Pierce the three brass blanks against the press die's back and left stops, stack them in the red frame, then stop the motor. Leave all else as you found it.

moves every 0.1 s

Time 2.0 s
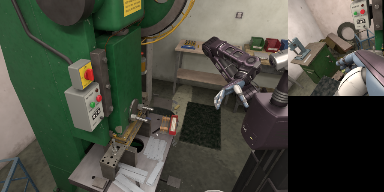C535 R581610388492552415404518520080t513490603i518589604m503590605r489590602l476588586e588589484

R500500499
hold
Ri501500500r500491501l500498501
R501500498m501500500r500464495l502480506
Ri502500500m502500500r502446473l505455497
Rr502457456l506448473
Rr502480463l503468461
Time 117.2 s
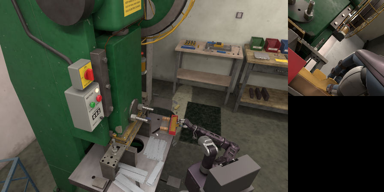C535 R569769533413532536472405517005t512530604i520548606m505548604r492536547l481535542e672797490

R511502498
R509503498
R507503498
R506504498
R508502500499501500500i500502500r500499503l500499501
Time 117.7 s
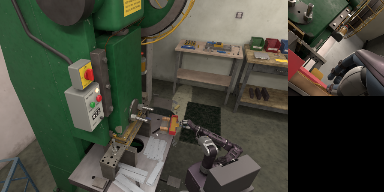C535 R575771531413532536472405517005t512530604i520548606m505548604r492536547l481535542e676799486

R510497502498503501500m500501501l501498504
R507489508495506502500t500499500r500499506l500499503
R501480516492509503500r500499504l501499505
R494477519491510502500l500499503e497472513
R489479518491509501500r500500502l500500502e492470516
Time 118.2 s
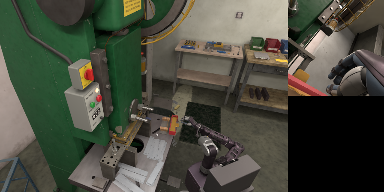C535 R577764537416533543478407529008t512529604i520550606m505549605r492534553l482533548e677791488

R484482517491507498500l500500501e488472517
R479484516491506495500r500500502l500500501
R473485514492505492500l500500501
R468487511492503489500l500500501
R466489508493501486500r500500501
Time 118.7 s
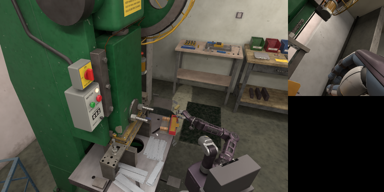C535 R566756545425548545473415546008t512529604i520550606m505549605r492534555l482533549e666775499

R466491505495500484500
R467493503496498483500
R470495501496496482500
R475496498497496482500e477463501
R478498497498495481500
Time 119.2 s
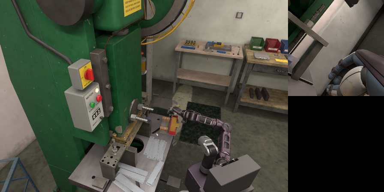C535 R551753546443573537446432550008t512529604i520550606m505549605r492534555l482533550e651755504

R482499497499494481500
R484500497500494481500
R487501496500494481500
R491502495499493481500
R495502495499492480500
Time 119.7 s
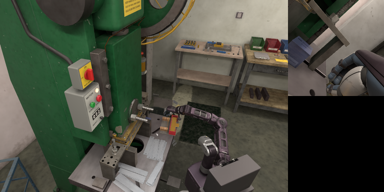C535 R544753543468590531421457544008t512529604i520550606m505549605r492534555l482533550e638744503

R498503494500492480500
R501504494500492480500
R504505494499492480500
R505505495499492483500
R505504495499494487500
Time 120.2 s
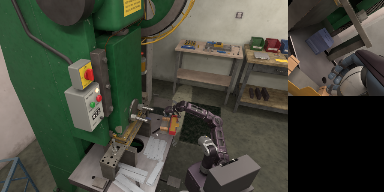C535 R547755540497596527405488530008t512529604i520550606m505549605r492534555l482533550e628739502

R505504496500495490500
R504504497500496492500
R502503499499498495500
R500501500
hold
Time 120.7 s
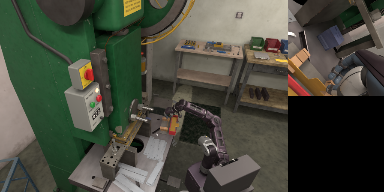C535 R549756538507596526403500525008t512529604i520550606m505549605r492534555l482533550e626738502

hold
hold
hold
hold
hold
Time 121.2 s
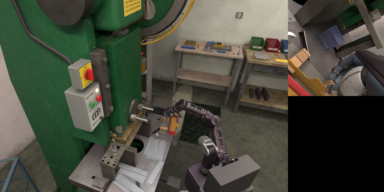C535 R549756538507596526403500525008t512529604i520550606m505549605r492534555l482533550e626738502

hold
hold
hold
hold
hold
